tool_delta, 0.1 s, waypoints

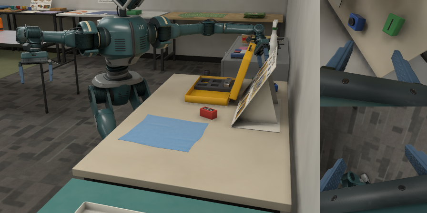R -550 440 1554, 9 93 -37, -98 1 -20, 110. L 579 481 2016, 2 76 -65, -16 64 75, 72. Base. Camera 598, 0 35 94, 100 1 0

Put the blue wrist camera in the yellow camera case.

R500500500500500500500 L493492508505501465500 B500500500
